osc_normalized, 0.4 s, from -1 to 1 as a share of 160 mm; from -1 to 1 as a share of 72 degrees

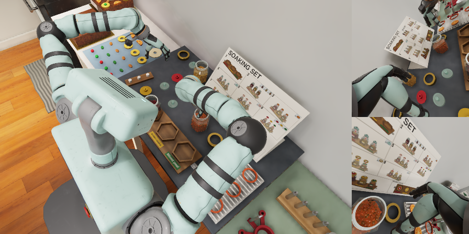R 474 10 999, 0 -2 -100, 73 -68 1, 79, tips 13 -7 104, 18 84 106, 3 86 105. L 458 368 1053, 0 -1 -100, -76 65 0, 75, tips 12 5 104, 18 -83 105, 3 -83 105. Base. Camera 65 -283 1745, 33 42 -84, 80 -59 2

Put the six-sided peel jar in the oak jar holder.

[0.039, 0.297, -0.084, 0.002, 0.001, -0.063, -0.96, 0.000, 0.000, 0.000, 0.000, 0.000, 0.000, 0.000, 0.000, 0.000, 0.000, 0.000, 0.000, 0.000, 0.000, 0.000, -0.87, 0.000, 0.000, 0.000, 0.000, 0.000, 0.000, 0.000, 0.000, 0.000, 0.000, 0.000, 0.000]
